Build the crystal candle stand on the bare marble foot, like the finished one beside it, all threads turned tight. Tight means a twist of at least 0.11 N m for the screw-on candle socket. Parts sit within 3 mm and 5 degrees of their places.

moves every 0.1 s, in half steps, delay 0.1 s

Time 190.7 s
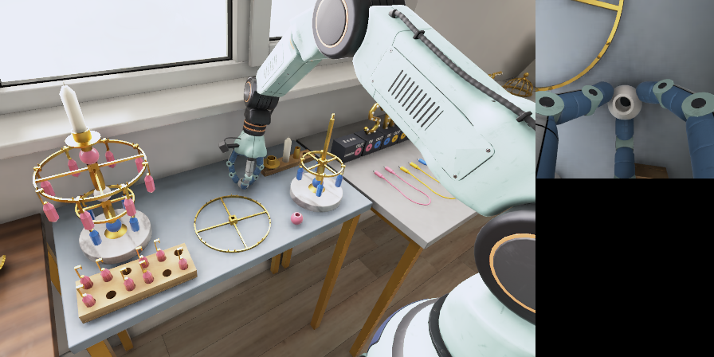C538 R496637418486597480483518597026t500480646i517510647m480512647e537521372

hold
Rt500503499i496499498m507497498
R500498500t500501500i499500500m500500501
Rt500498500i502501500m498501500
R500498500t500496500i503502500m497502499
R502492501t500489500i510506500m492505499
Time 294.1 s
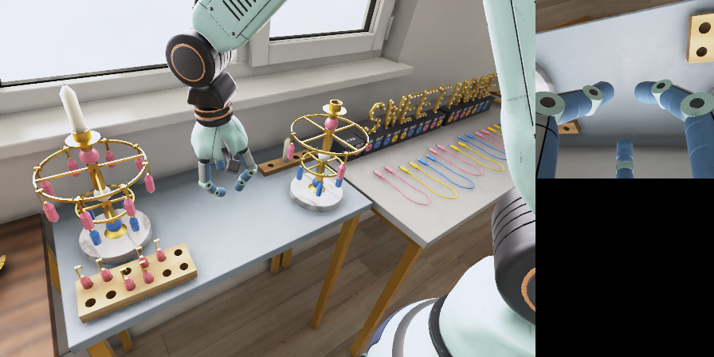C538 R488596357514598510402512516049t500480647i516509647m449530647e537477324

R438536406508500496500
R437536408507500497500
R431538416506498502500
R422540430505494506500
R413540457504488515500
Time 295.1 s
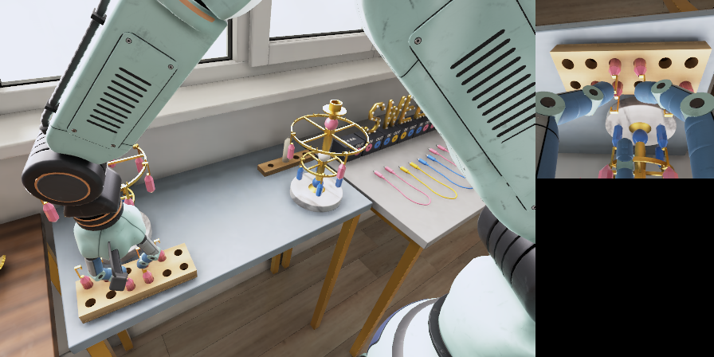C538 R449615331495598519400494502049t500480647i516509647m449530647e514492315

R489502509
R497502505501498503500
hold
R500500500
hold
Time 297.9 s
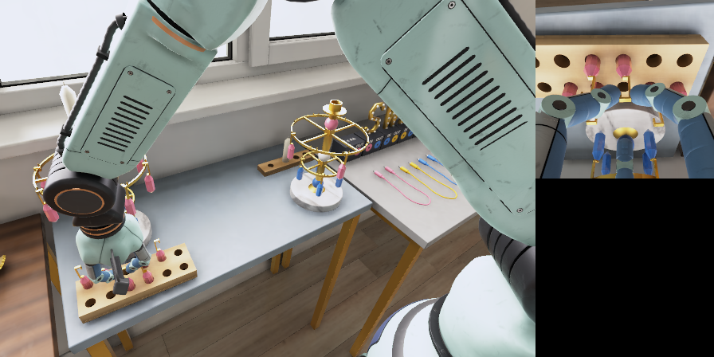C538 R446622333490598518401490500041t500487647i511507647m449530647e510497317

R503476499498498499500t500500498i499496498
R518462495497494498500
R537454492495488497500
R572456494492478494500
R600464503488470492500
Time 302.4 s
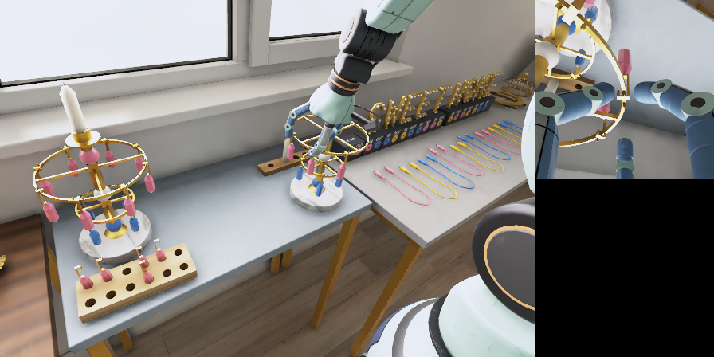C538 R535590395479597511413487452049t500481646i517509646m449530647e566468329

hold
hold
hold
hold
hold
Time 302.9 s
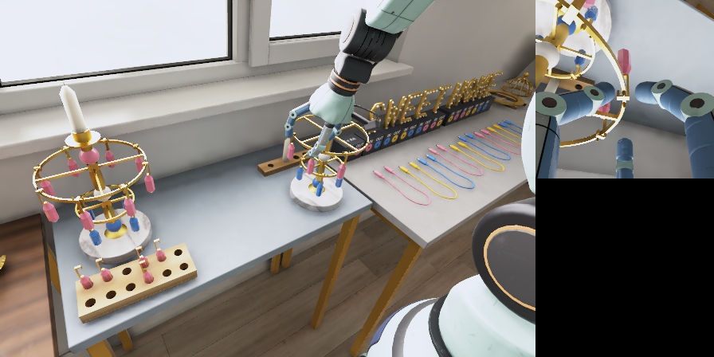C538 R535590395479597511413487452049t500481647i516510647m449530647e566468329

hold
hold
R500490500
R497478498501498498500
R488472492508484491500
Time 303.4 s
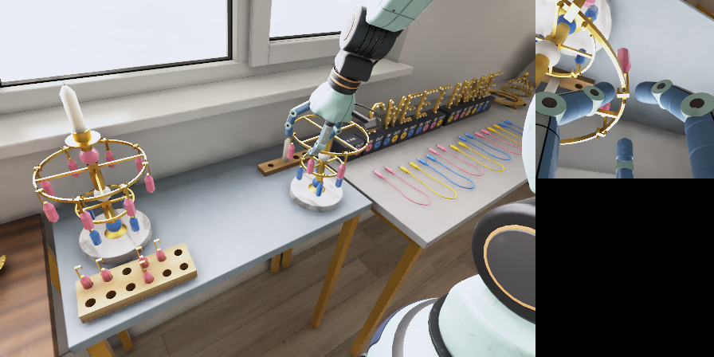C538 R535588394479597511414487451049t500481647i516510647m449530647e567468328

R479472485517468485500
R467472477525452481500
R457478471529442479500
R443496459524434483500
R430516447515428486500
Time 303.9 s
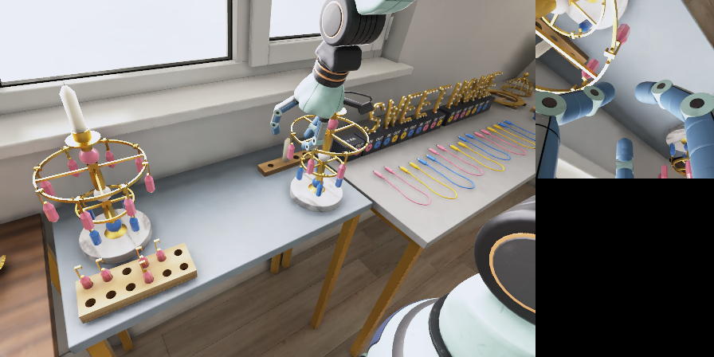C538 R525583387487596525445514418049t500481647i516510647m449530647e567465318

R420530440507426486500
R413536435505424486500
R413540433504424488500
R411542432505422489500
R413542433508424488500
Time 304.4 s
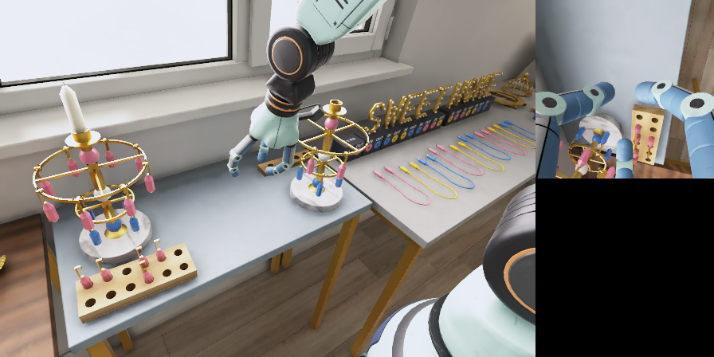C538 R501593368483596520521524405049t500481647i516510647m449530647e558467321

R413542433508424488500
R411542432509424487500
R414544431512426486500
R414546431516428484500
R414548431520430482500
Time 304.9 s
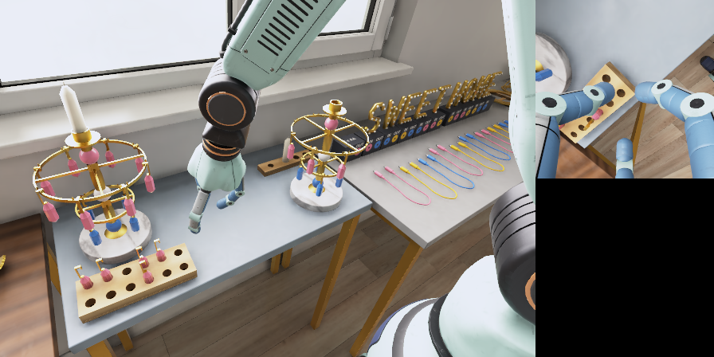C538 R479604352483597520575525439049t500481647i516510647m449530647e540475322

R413548433524432483500
R418546436526438487500
R431538445524448490500
R446532455522456493500
R464522471517470497500
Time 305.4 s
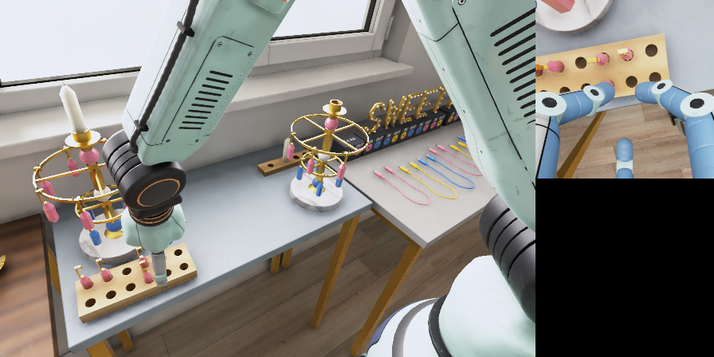C538 R459615336482593532598521494049t500481647i516510647m449530647e520486315

R480512484510484500500
R490506493504492501500
R495502497
hold
R500500500500500500500
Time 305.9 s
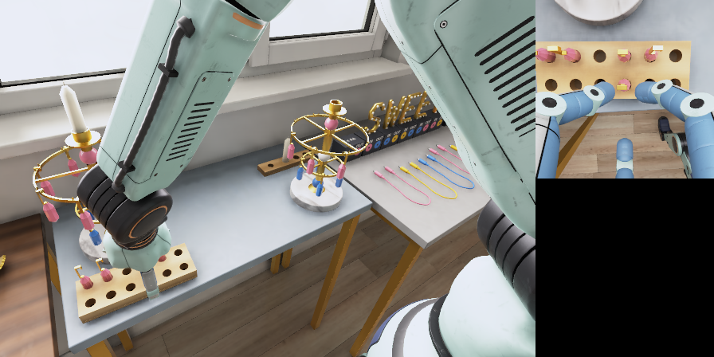C538 R456617334480591535598521503049t500481647i516510647m449530647e517488313

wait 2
R498512503
R495524504
R496530502500498500500
R499526502
R500518500
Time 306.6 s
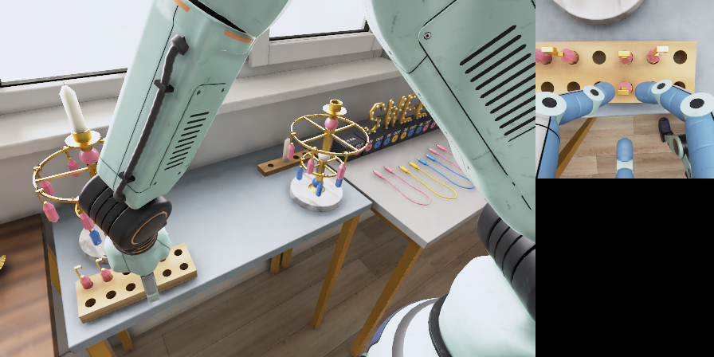C538 R455622334480591535598521504049t500481647i516510647m449530647e514491313

hold
hold
hold
Rt500504500i498498500
hold
Rt500504500i498498500
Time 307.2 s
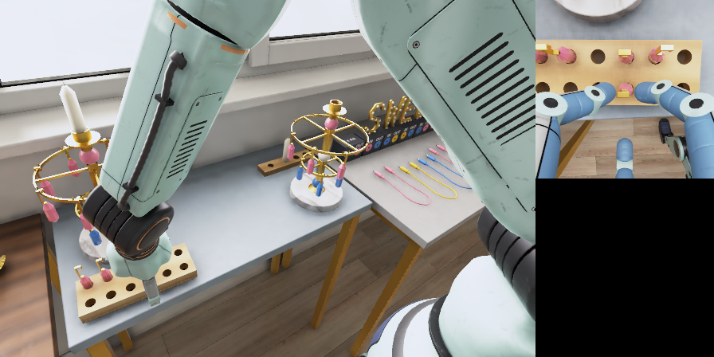C538 R455623334479591535598521504046t500484647i515509647m449530647e513492313

Ri497498500
Rt500502500i497499500
Rt500501500
hold
Ri497498499
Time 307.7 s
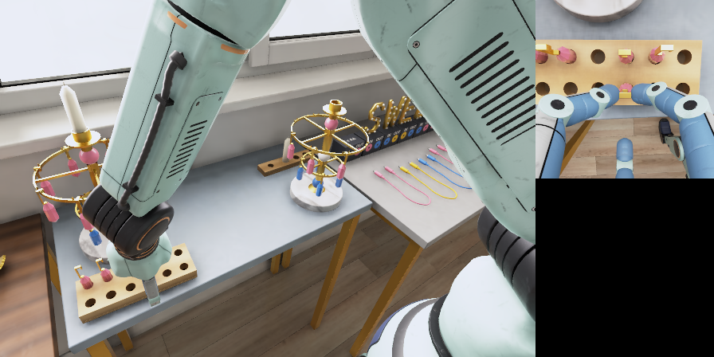C538 R455623334479591535598521504043t500486647i513508647m449530647e513492313

Rt500501499i496498498
Rt500502499i496497498
hold
Ri497496498
Ri498496498
R503494499
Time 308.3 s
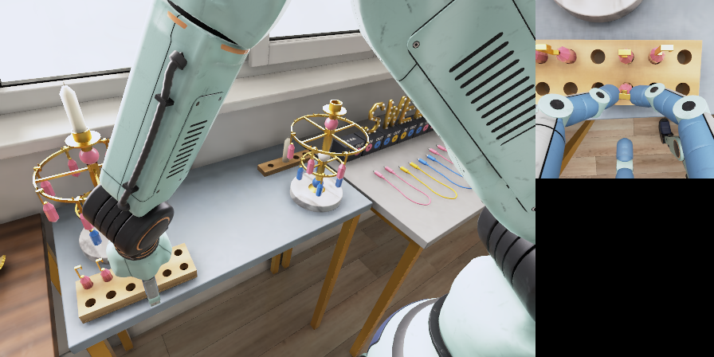C538 R455623334479591535598521504041t500486647i511507646m449530647e513492313

R506484502
R508464506499502497500
R513450514501506496500
R533446540501516491500
R556452567500528486500
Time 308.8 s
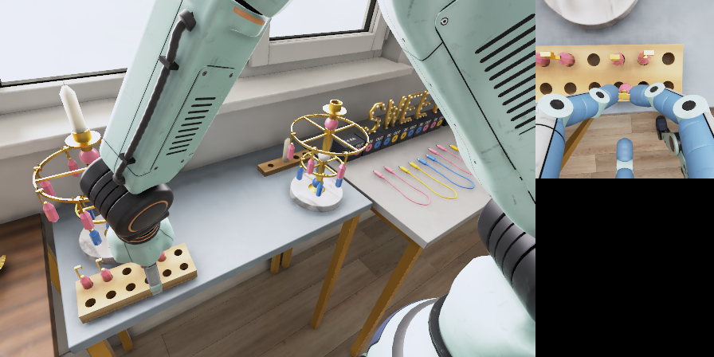C538 R460613339485592537598517498041t500486647i511506646m449530647e520486314

R566458584499534484500
R567460590500538490500
R564460595501542498500
R561462598502544504500
R560464600503544507500
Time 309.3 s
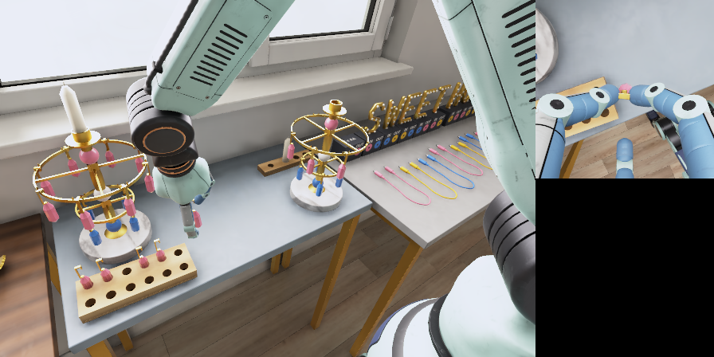C538 R478602363503593537592512463041t500486647i511506646m449530647e531480323

R562464601505544506500
R562464601505542506500
R563470599505538506500
R567472600505532503500
R567476597504528501500
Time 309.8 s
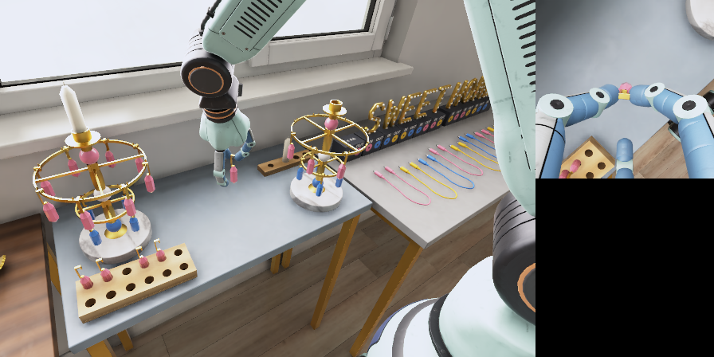C538 R495593390511592538572519433041t500486647i511506646m449530647e541477331

R570480599504526501500
R571484598502522501500
R572486596503520499500
R570488592501518498500
R561488581501514498500
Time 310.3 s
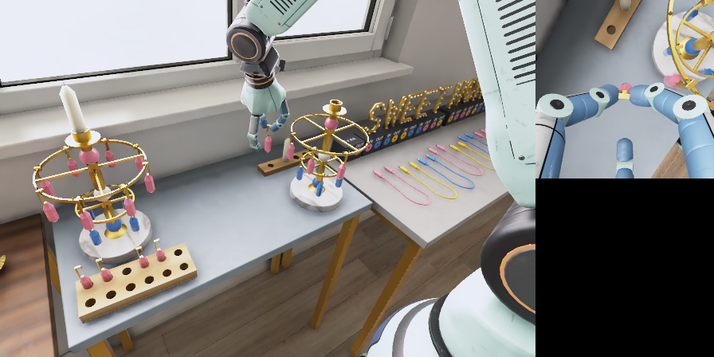C538 R514589417519592535556520419041t500486647i511506646m449530647e547480341

R550490566501512498500
R533494544503508499500
R519498525502504501500
R509498511500502500500
R504498505
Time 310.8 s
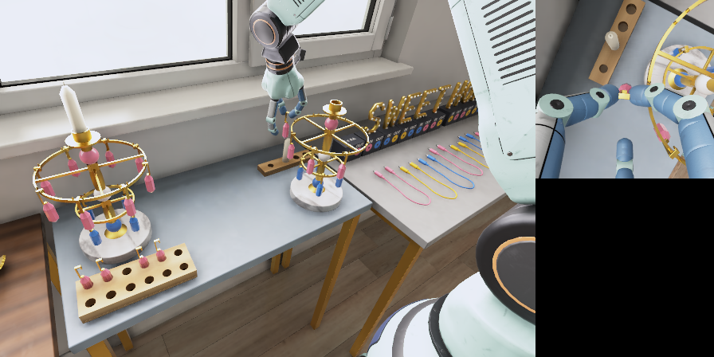C538 R523587427521592534550520416041t500486647i511506646m449530647e549482346

hold
hold
hold
R506500495503498499500
R514500490504494501500
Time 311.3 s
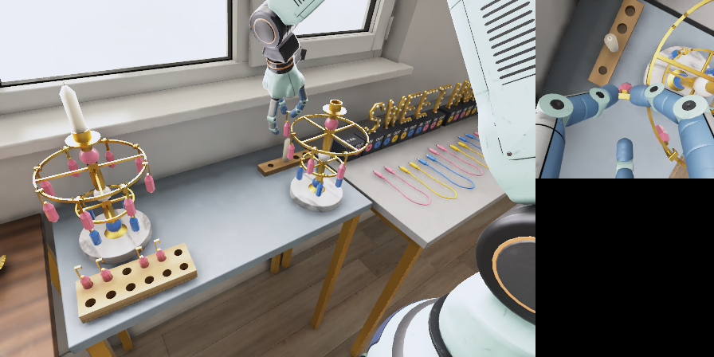C538 R523587427521591535551521416041t500486647i511506646m449530647e549482345

R522502486504492501500
R525502485504492501500
R517508490503494502500
R506516495502496501500
R501518498
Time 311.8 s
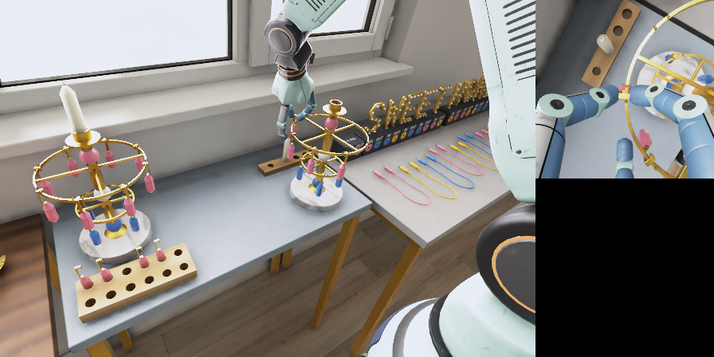C538 R527589425518590540555524420041t500486647i511506646m449530647e552479343

R500516500
hold
hold
R500502500
hold
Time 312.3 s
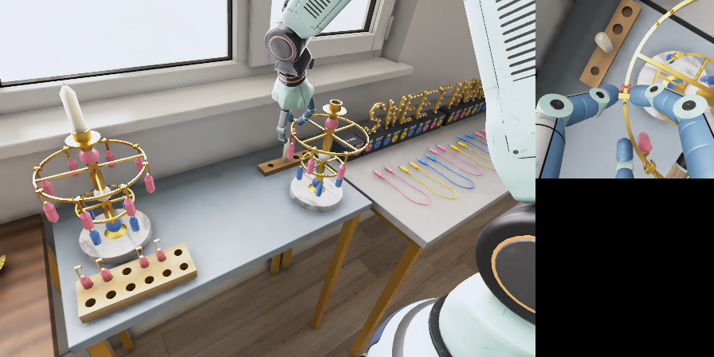C538 R527591425518590540556524420041t500486647i511506646m449530647e551479343

R500500500t500497499i503501500
hold
Rt500497499i503502500
Rt500495500i502502500
Rt500497501i503502500
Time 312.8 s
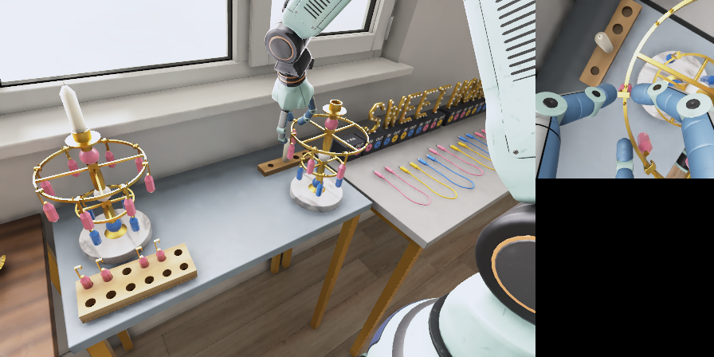C538 R527591425518590540556524420046t500482646i514508646m449530647e551479343

hold
Rt500501501
Rt500501500
hold
hold
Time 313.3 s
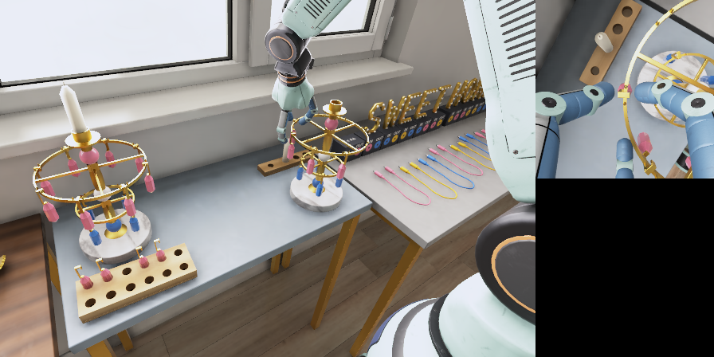C538 R527591425518590540556524420049t500481647i516509646m449530647e551479343

hold
hold
hold
hold
hold
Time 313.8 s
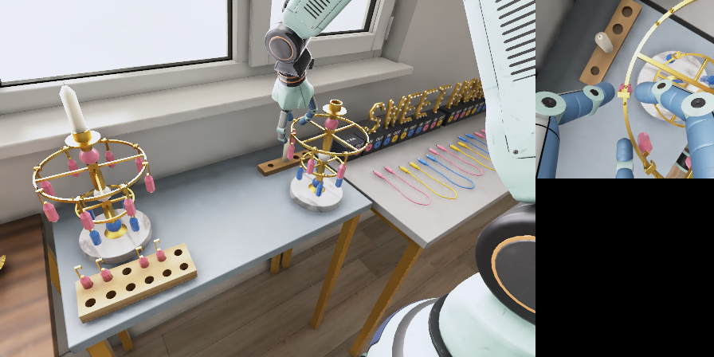C538 R527591425518590540556524420049t500481647i516509646m449530647e551479343

hold
R500490500
R498480496
R485476480501496498500
R465478459502488497500
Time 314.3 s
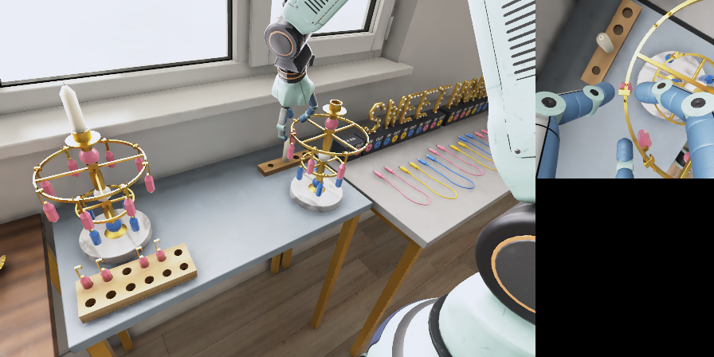C538 R526588423518590540557524421049t500481647i516509646m449530647e552478341

R445484435504482498500
R434490420504478498500
R425494412504476498500
R423496411504474498500
R424504409504474498500
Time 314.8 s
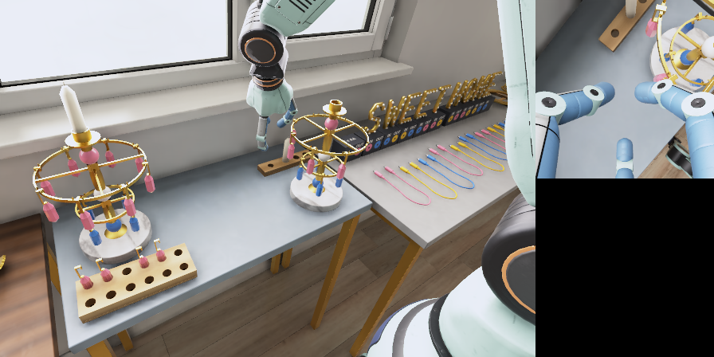C538 R508585402511587547572526436049t500481647i517509646m449530647e550473329

R428512411504474498500
R428522411503472499500
R428530411503470499500
R430536415503470499500
R431542416502470501500
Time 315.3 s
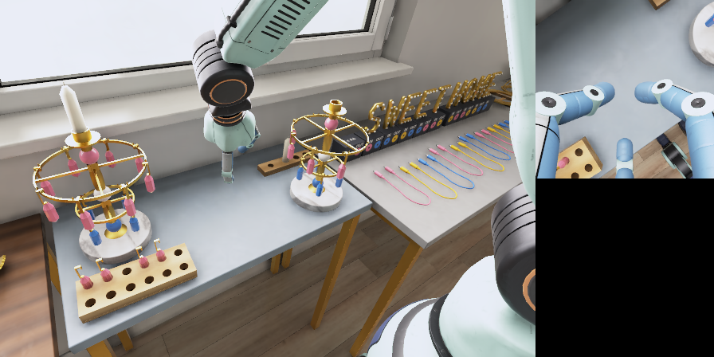C538 R489591378499585552587527458049t500481647i517509646m449530647e543474323

R431544416502470501500
R433544417502470501500
R430546418502470501500
R431544421501470503500
R424542423501472503500
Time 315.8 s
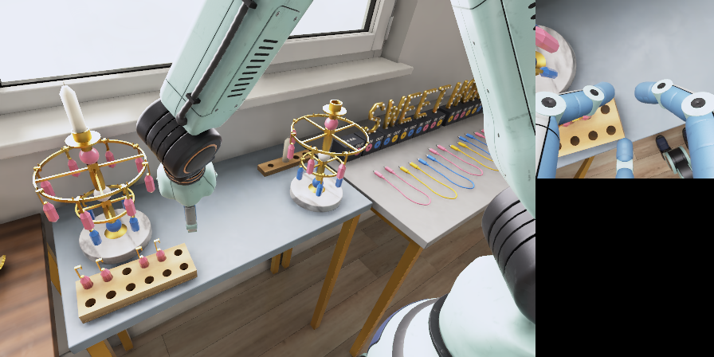C538 R469603356484584552595528485049t500481647i517509646m449530647e529480317

R419538427500476500500
R413536433500480500500
R409534438499484502500
R406530445497486501500
R406526453498490499500
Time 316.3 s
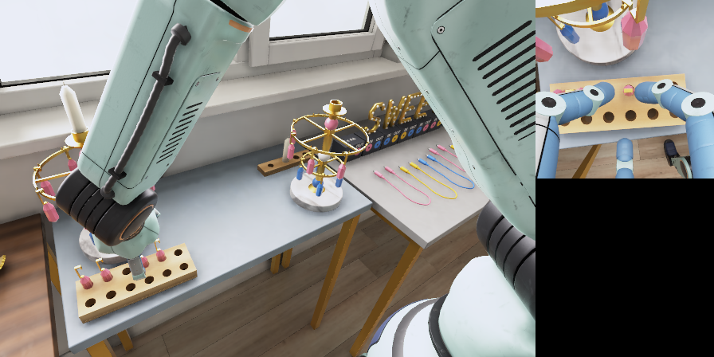C538 R445613338475584548596527501049t500481647i517509646m449530647e513491310

R417522462498492499500
R431518470
R455510481499496502500
R474506489
R486502495500498500500
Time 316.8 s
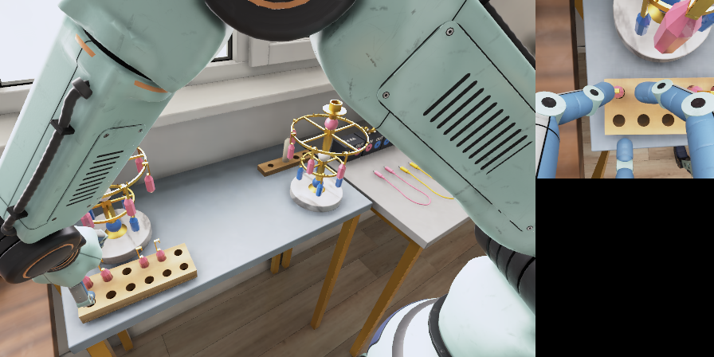C538 R429617330474585546596527505049t500481647i517509646m449530647e505501306

hold
hold
hold
R497512501499498502500
R496526499
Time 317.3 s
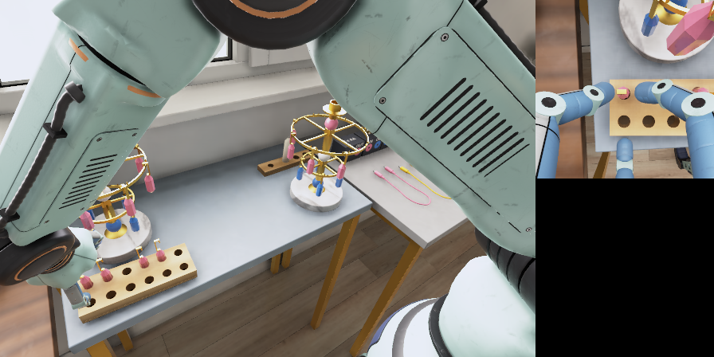C538 R428618330473585546596527506049t500481647i517509646m449530647e504502306

R496530499500498500500
R497526501
R499516502
hold
hold
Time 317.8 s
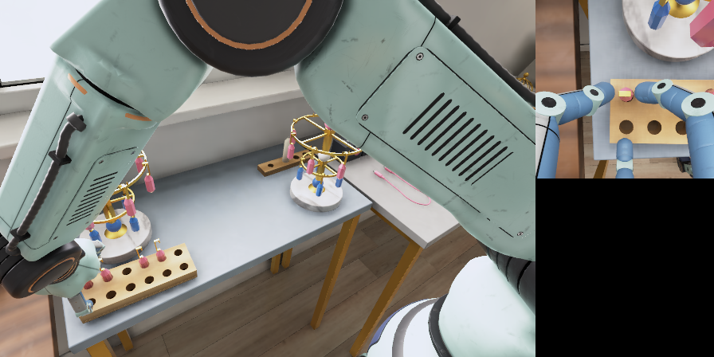C538 R428623330473585546596527507049t500481647i517509646m449530647e502505306

Rt500504500i497499500
hold
Rt500504500
Rt500503500i498498500
Ri498498500
Ri498498500
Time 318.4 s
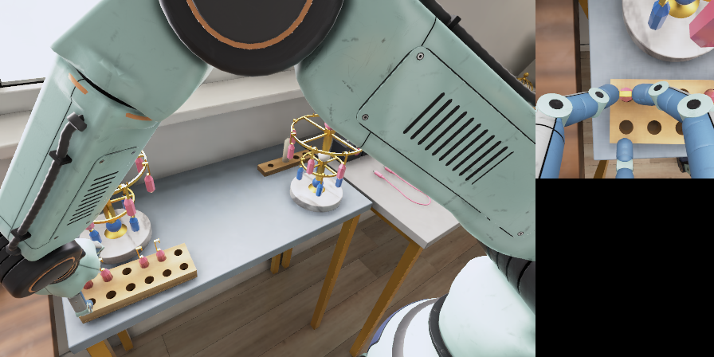C538 R428623330473585546596527507043t500486647i513508646m449530647e502505306

Ri498499500
Ri497499500
Rt500501499
Rt500502499i497498500
hold
Ri498497499
hold
R501494498
R504486498
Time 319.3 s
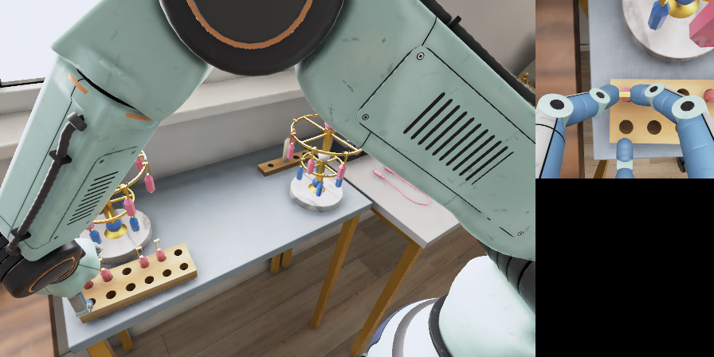C538 R428623330473585546596527507042t500486647i512507647m449530647e502505306

R507464497498502499500
R512446494499506497500
R536436476497522493500
R559432463495538489500
R577432476495546487500
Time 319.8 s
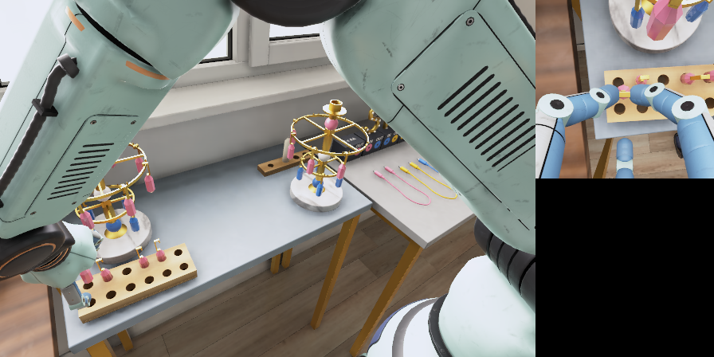C538 R436609325484587547597523492042t500486647i511507647m449530647e509495303

R587440501495548489500
R581458544497542493500
R574474580501534498500
R567484597503530502500
R565486600505528503500
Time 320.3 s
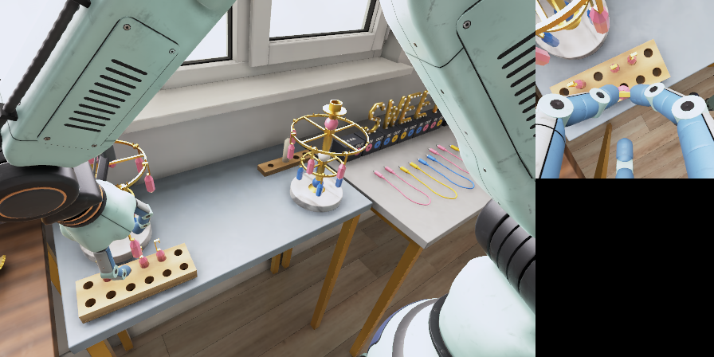C538 R457598339503588548589520458042t500486647i511507647m449530647e519485309

R563488602506528502500
R562488601506526502500
R562488601508526503500
R563488602508526503500
R563488599506526502500
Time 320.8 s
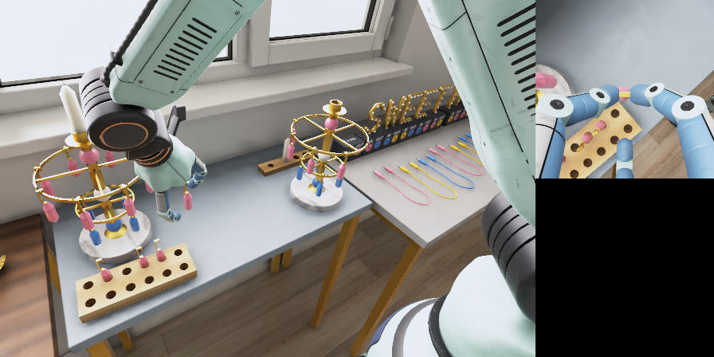C538 R474595366513585551575525439042t500486647i511507647m449530647e527482321

R562488601507526500500
R562488601509526501500
R563490599509524501500
R563488602507524500500
R562488601507526500500
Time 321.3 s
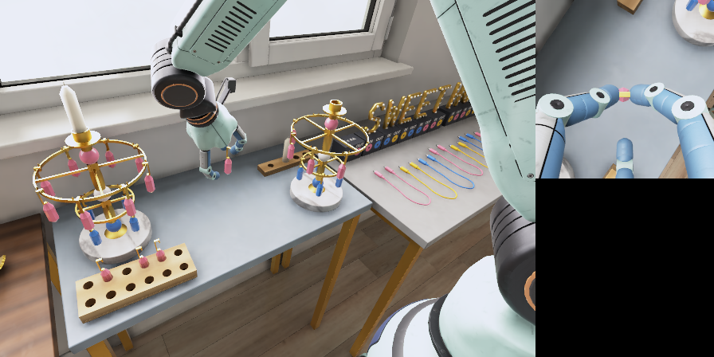C538 R492592394524583551558530424042t500486647i511507647m449530647e533482331

R562488601507526500500
R562490601508526498500
R562488601508526498500
R565488600508526498500
R568488598507530500500
